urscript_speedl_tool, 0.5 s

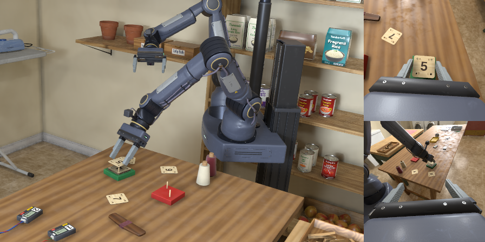R -110 451 1906, 1 46 -89, -100 5 2, 110. L -173 676 1475, -44 76 -48, -73 0 68, 60. Camera 738, 2 33 94, 100 -7 0

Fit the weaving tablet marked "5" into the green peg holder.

speedl(in_tool([0.000, 0.000, 0.000, 0.00, 0.00, 0.00]), a=5) # right
rq_move(0) # right
speedl(in_tool([-0.020, -0.001, 0.024, 0.00, 0.00, 0.00]), a=5) # left
rq_move(123) # left
